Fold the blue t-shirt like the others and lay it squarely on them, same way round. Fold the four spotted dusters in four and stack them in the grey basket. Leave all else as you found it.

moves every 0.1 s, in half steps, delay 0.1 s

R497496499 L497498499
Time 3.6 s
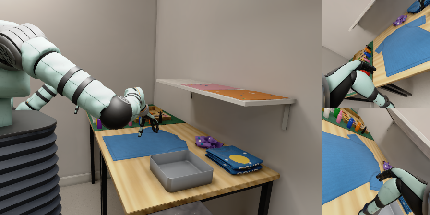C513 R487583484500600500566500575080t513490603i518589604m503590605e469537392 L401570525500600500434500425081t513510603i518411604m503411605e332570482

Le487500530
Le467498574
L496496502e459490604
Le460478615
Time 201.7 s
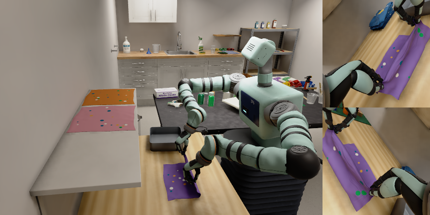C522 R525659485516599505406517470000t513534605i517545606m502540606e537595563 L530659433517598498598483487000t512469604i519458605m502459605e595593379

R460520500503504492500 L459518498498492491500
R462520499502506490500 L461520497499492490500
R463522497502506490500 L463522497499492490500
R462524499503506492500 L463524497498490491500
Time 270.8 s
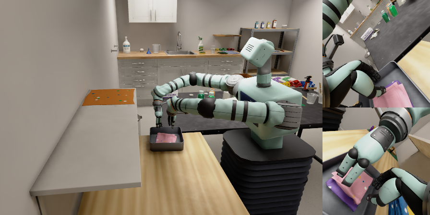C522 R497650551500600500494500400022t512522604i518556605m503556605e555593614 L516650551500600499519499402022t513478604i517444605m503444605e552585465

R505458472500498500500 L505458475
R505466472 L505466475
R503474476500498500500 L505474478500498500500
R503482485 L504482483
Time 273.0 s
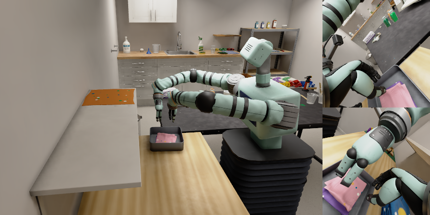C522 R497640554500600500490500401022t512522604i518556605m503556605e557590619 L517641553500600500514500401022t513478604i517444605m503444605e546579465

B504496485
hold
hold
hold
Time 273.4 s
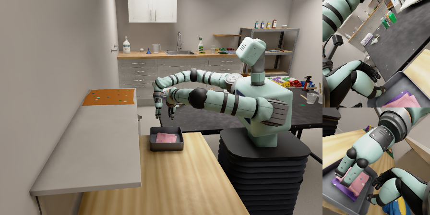C522 R498640559500600500487500401022t512522604i518556605m503556605e559590622 L517641558500600500512500401022t513478604i517444605m503444605e544578468

hold
hold
hold
hold
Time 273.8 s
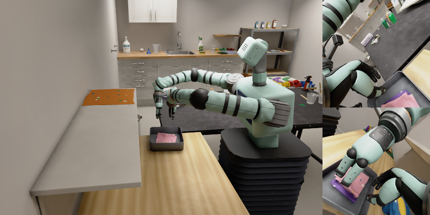C522 R497641559500600500487500401022t512522604i518556605m503556605e559590622 L517641558500600500511500401022t513478604i517444605m503444605e544579469

L505496493500500500500
Le501500507
Le500506503
hold
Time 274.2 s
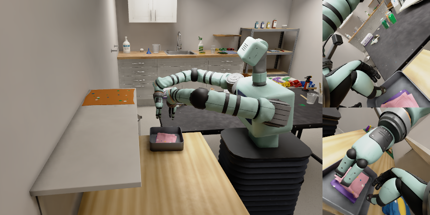C522 R498640559500600500487500401022t512522604i518556605m503556605e559590622 L517641558500600500511500401022t513478604i517444605m503444605e544578469

Rt500497500i500503500m500503500 L502496499t500502500i500497500m500497500
R502490499500502500500 L502490493501498502500
R502482499500504500500 L504484486501494502500t500502500
R501472502498508501500 L503470473503488500500
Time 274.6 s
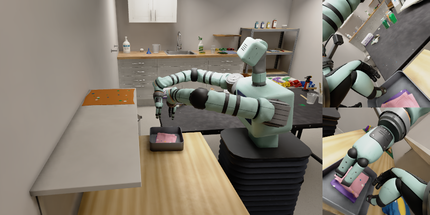C522 R497639559500600500486500401027t512519604i518559605m503559605e559589622 L517640557500600500514500401026t513480604i517441605m503441605e544576467

R500462503498512501500 L503460463503484500500
R498452504497516500500 L501452455503480500500
R495446504496518501500 L498446449501476502500
R495446504496518501500 L495444449503474503500
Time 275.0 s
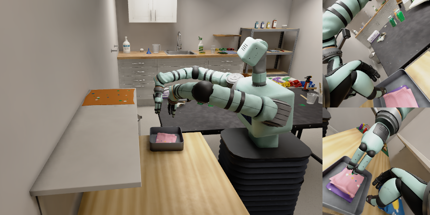C522 R496630560499600498474498403027t512519604i518559605m503559605e561585624 L516630547499600502529502404027t513480604i517441605m503441605e546564458

R494444505497518503500 L493444448504474502500
R493444504497520503500 L488444449503476500500e524448466
R494444502496520501500 L487444451503476500500e528448471
R494444502496520501500 L484444453503474500500
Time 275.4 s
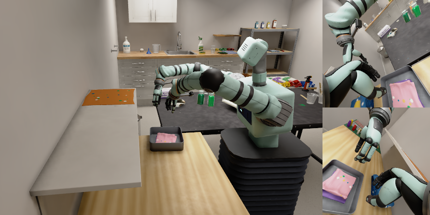C522 R494618561498600495460494408027t512519604i518559605m503559605e563580626 L513618537497600505547506412027t513480604i517441605m503441605e552550450

R491444502497520500500 L482444455503474500500
R492444499498524501500 L479442457501472502500
R492442499498528501500 L478442459501472502500
R490440498498528501500e502464490 L476440460501472502500e511486491
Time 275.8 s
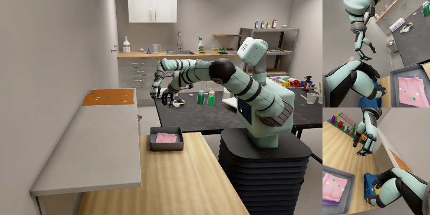C522 R492606562496600494444493417028t512519604i518559605m503559605e565574625 L508606528495600506564508424027t513480604i517441605m503441605e558541445

R490442495500526500500 L476442460498474501500e525472495
R488442492501526502500 L473442460498474501500
R486442493501528502500 L472440461501472502500
R483444493498530501500 L469446461501472502500
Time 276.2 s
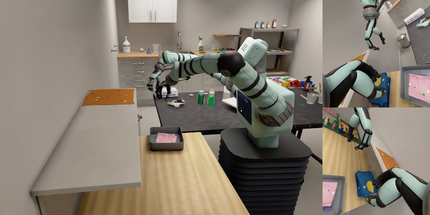C522 R488592561494600495426492433028t512519604i518559605m503559605e565566623 L501592518493600505580509441027t513480604i517441605m503441605e564535443

R481450490498530501500 L463452460498472501500
R475462490500530503500 L458462460498470501500
R470472489501532502500 L452472460501468502500
R463484487500532500500 L445484463500468500500
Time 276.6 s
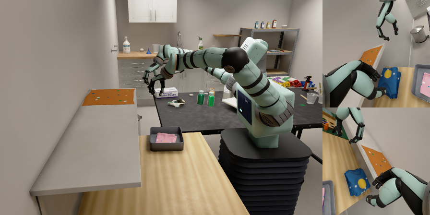C522 R482586560493600496414492450028t512519604i518559605m503559605e562561617 L492586511492600504590509458027t513480604i517441605m503441605e566533444

R454492487502532499500 L439494466499468498500
R444498484502530499500 L435498474499470498500e473522542
R439500484502528499500 L434498478499474498500e468530546
R443498486502524499500 L439500484499478498500e461544541
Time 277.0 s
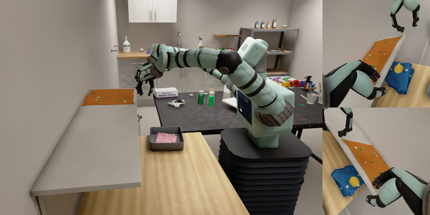C522 R468585557495600498404494473028t512519604i518559605m503559605e555558606 L475585504495600502598506481027t513480604i517441605m503441605e561537452

R451500486502518499500 L448502489500480500500e462550535
R467500489503512500500 L464500492500486500500e471542528
R481498493501508502500 L481498493498492501500
L496496498
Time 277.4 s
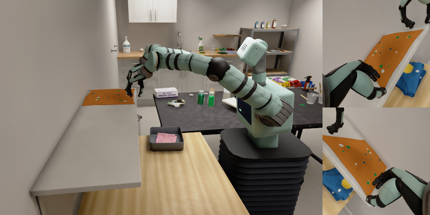C522 R461586555495600499402495481028t512519604i518559605m503559605e550559596 L468586503495600501599505490027t513480604i517441605m503441605e555544458

hold
hold
hold
hold
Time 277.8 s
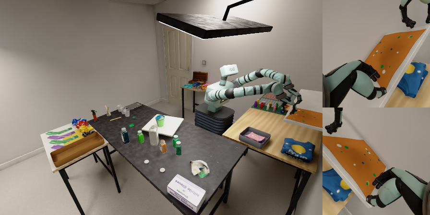C525 R717639482504600496572495431028t512519604i518559605m503559605e633612530 L756639517503600495450505587027t513480604i517441605m503441605e742598614

hold
R502500502 L502500502
R504502500 L504502498500498500500
R506508495 L505508493
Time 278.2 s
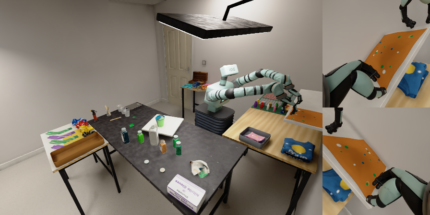C525 R718639481504600496572495431028t512519604i518559605m503559605e633613530 L756639516503600495450505586027t513480604i517441605m503441605e742599613

R509514491 L507514491500496500500
R509518491 L509518491
R507518493 L509520493500496500500
R506520497 L506520497
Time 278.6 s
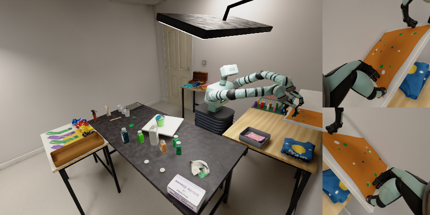C525 R719644478504600496572495431028t512519604i518559605m503559605e636615530 L758644513502600496448505585027t513480604i517441605m503441605e741603610

R502520502 L502520500
R500514502 L500514502
R500506502 L500508504
R500506504 Lt500501500
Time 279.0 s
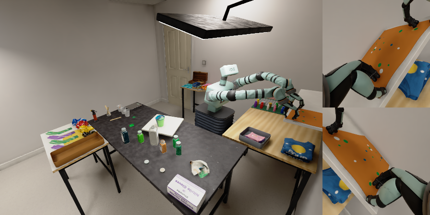C525 R720647478504600496572495431027t512520604i518559605m503559605e636617529 L759647513503600496447505585025t513479604i517441605m503441605e742604609

hold
Rt501499501 Lt499503501
hold
Rt501501501i500497500m500498500 Lt499500501i500503500m500503500
R502506500496500496500t501504500i500494500m500495500 L502506500498500498500t499497500i500505500m500505500
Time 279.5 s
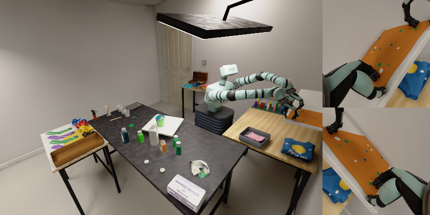C525 R720647478504600497572495431026t512521604i518559605m503559605e636617529 L759647513502600496447505585025t513479604i517441605m503441605e742605609

R504506498493500495500t501505500 L504506498t499496500i500505500m500505500
R506508495496500496500i500494500m500495500 L504506496t500495500i500505500m500505500
Rt501505500i500494500m500495500 L505506493i500505500m500505500
R508508495t501506500i500494500m500495500 L507506493t500495500i500505500m500505500
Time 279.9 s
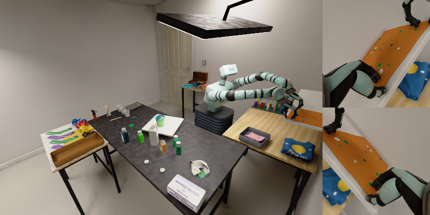C525 R720647478506600494572491431018t512522605i518552606m503554605e636617529 L759646512503600495447506585018t513477605i517447605m503447605e741606608

R507508493i500494500m500495500 Lt500494500i500506500m500505500
R507508493t501506500i500494500m500495500 L506506495t500494500i500506500m500505500
R508508495502500502500t500507499i500493499m500495500 L507508493t500493500i500506500m500506500
R506508495t500508499i500493498m500495500 L507508493500500500500t500492499i500506499m500506499
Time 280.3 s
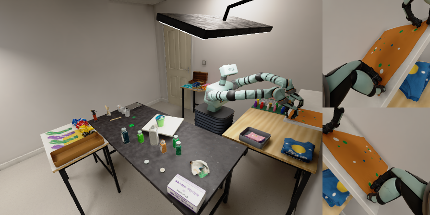C525 R721647477506600494572491431008t512525605i518545606m503547605e638618529 L759646512503600495447506585009t513474605i517454606m503453606e741607607

R505508493502502502500t501508499i500494498m500495500 Lt500491499i500507499m500506500
R506508495502502504500m500495500 L504508496t500491499m500505500
Rt500506500m500495500 Lt500491499i500504499m500505500
Rt501507500m500495500 Lt500490498
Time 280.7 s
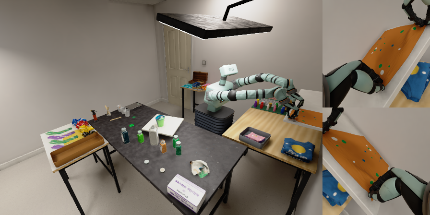C525 R721647477504600496571494430000t512530605i518539604m503542606e640618530 L760646511503600495447506585000t512470606i518460605m503459606e741608607

Rt501508500 Li500501500
Rt501510499 Lt501482494i499506498m501506497
Rt501511497i499500500m500498499 Lt502475490i499510495m502509495
Rt502519494i499493498m501496498 Lt503473489i499511495m502510495
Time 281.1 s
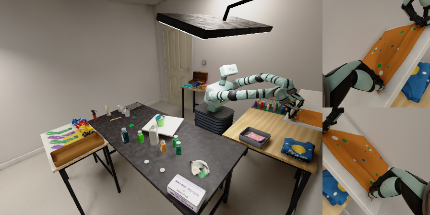C525 R722647477504600496571494430000t512532606i518540605m503538606e640618530 L760646511503600495447506585000t513468606i517462604m502460606e741608607

R502508498t503525490i498488495m501493496 Lt503474489
Rt503525489i498486493
Rt503524490i497486493m500494496 Li500511495
L502506502
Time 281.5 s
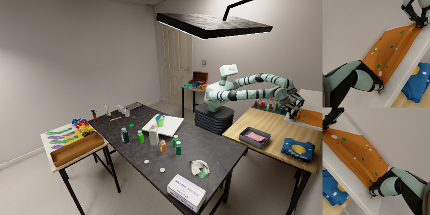C525 R722647477504600496571494430000t512538605i519540605m504536605e640618530 L760646510503600495447506585000t512468606i516463604m502460606e741608607

R498500502 L500502504
R497492506 L499494506
R489480513 L491480515
R480466524 L480468526
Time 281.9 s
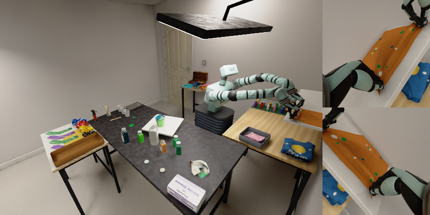C525 R721646477504600496571495430000t513539605i519541605m506537605e638617530 L760646511503600495447506585000t512468606i517463604m502460606e741605608

R469466537500498500500 L470468541500502500500t503474489
R464474548500496500500e456478498 L465474550e504452538
R463482550500496500500 L465482552500502502500e502454538
R464490548t500498500i499501500m498504500 L465490550500504502500e502460538
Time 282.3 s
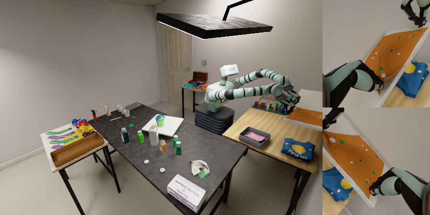C525 R714640486504600496573494432000t513539605i519541605m506537605e626611529 L752640520503600494448506585000t512467605i517463604m502460606e742593618

R470496543502498502500 L470496545
R475496537502496502500 L476496539502502500500
R483496528t500504498i499496499m499503501 L483496528
R490496519t500502499i499497499m499503501 L488498519
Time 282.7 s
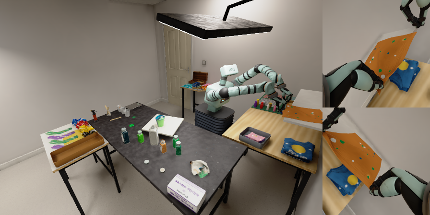C525 R709640493504600496574494433000t513537605i518544606m504539604e618609530 L747639528503600495450506586000t512467605i517463604m502460606e742587625

R495498511t500501499i500497499
R499498506t500499499i500498499
hold
hold
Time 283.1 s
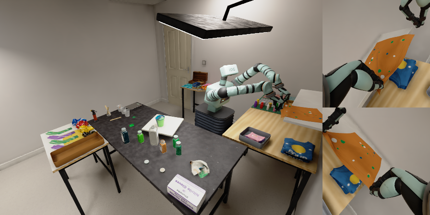C525 R708640495504600497574495433000t512536604i518542605m503539604e617609530 L746640529503600495450506586000t512467605i517463604m502460606e742586626

Rt500503499i500499500
Rt501504499
hold
L500496504
hold
Rm500499500
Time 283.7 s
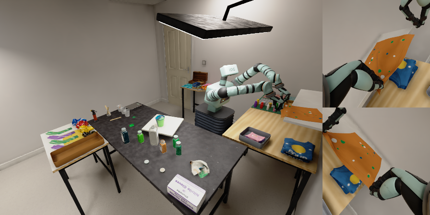C525 R708640495504600497574495433000t512536604i519542605m503541605e617609530 L746639529503600495450506586000t512467605i517463604m502460606e742586626

hold
hold
Rt500502499i500499500
hold
hold
hold
hold
hold
hold
hold
Rt501503499
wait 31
R502496502t500500499i500502500m500502500
R506496499t500490501i501510502m500511501
R512498497502498502500t500480501i501520502m500518501
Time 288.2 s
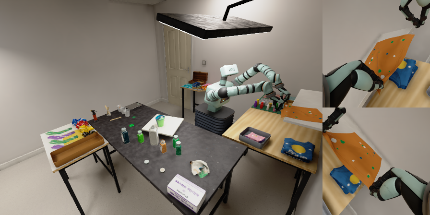C525 R708640494504600497574495433000t511533604i519543606m503544605e618609530 L746639529503600495450506586000t512467605i517463604m502460606e742586626

R516498494502496504500t501478500i501524500m501522500
R517498492502496504500i500518499 L500498504
R517498492502498504500t500493500i499510498
R517500492502498504500t500498500i499504498
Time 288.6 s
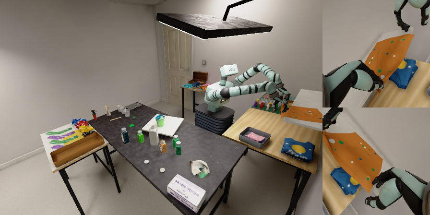C525 R712640492501600499576499435039t512513604i519565606m504565605e624610529 L746640529503600495450506586000t512467605i517463604m502460606e742586626

R515500492502496504500
R515500492502496504500t501501500i499500499
R515502492502498504500i499500500
R516506494502498504500
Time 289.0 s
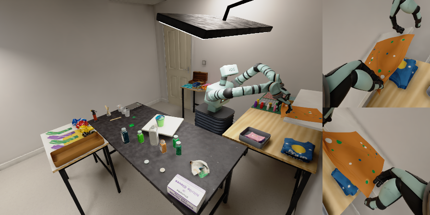C525 R715641489498600502577503437040t513513604i518566605m504566605e630612530 L746640529503600495450506586000t512467605i517463604m502460606e742586626

R512508497
R508512499500498502500
R506514499
R504516500500498500500
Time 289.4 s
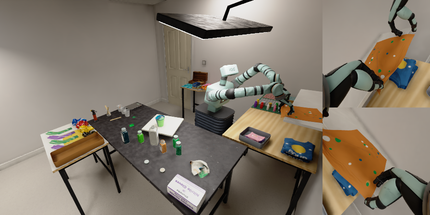C525 R718644488496600503578505438040t513513604i518566605m504566605e634614530 L746640529503600495450506586000t512467605i517463604m502460606e742586626

R502516502
R500510504500500500500
R498504504
hold
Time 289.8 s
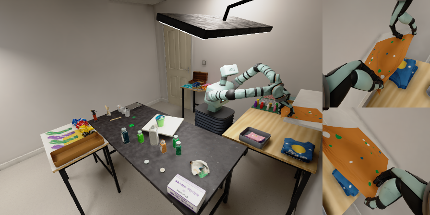C525 R718647488496600503578505438040t513513604i518566605m504566605e634615529 L746639529503600495450506586000t512467605i517463604m502460606e742586626

R498502502
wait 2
R500502500 L500498500
R502502498 L504498498
R506502495m499500501 L507500493
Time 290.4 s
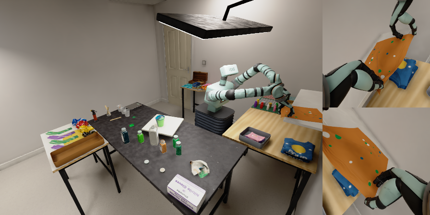C525 R718647488496600503578505438039t513513604i518565605m504565605e634615529 L746640529503600495450506586000t512467605i517463604m502460606e742587625

R509502493 L511502489
R511502491 L513502487
R511502489m500502501 L513502487
R509502489i501502500m500503501 L511500487
